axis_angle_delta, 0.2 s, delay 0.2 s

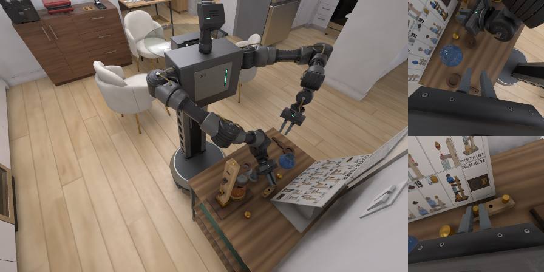R 624 93 38, 82 -3 -57, -4 -100 0, 14. L 461 263 205, 11 -36 -93, -94 -33 1, 21. Base. Camera 795 -466 953, -54 34 -77, 52 86 2

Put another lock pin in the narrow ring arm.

right position: -0.2 0.0 4.3; rotation: -0.03 0.08 1.00 1.6; gripper: 0.8
left position: 0.0 0.0 0.0
base: 0.0 0.0 0.0
